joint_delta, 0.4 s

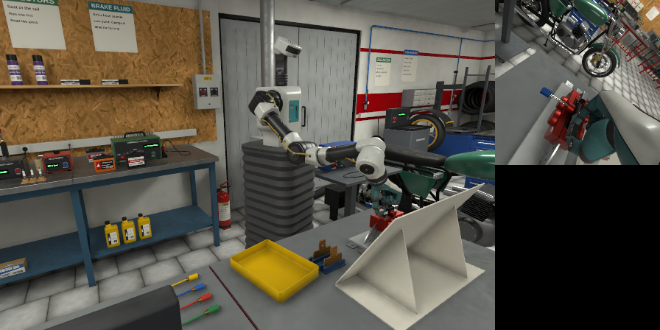R joints 49 10 58 43 -97 -71, 594 -218 121, 0 0 -100, 28 96 0, 9, tips 15 30 124, 16 64 125, 6 44 72, -10 40 64, -21 39 58. Torso joints 452. Base. Camera 892 -1189 533, -68 69 -25, 72 69 -3

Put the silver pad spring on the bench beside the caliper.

R469531620542432559491t502518495i502482494m500500495r500500495l501501496
